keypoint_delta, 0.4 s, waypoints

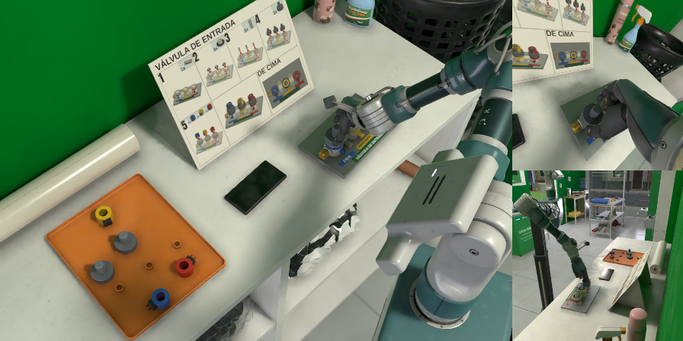R 205 1130 939, -29 96 2, 12 1 99, 39, tips 15 10 125, 15 84 125, 6 43 75, -10 40 66, -21 39 60. Base. Camera 2127, 0 81 58, 100 -1 0

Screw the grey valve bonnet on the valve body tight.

R515514498473490498474490507t500500500i500500500m500500500r500500499l500500500 B500500500
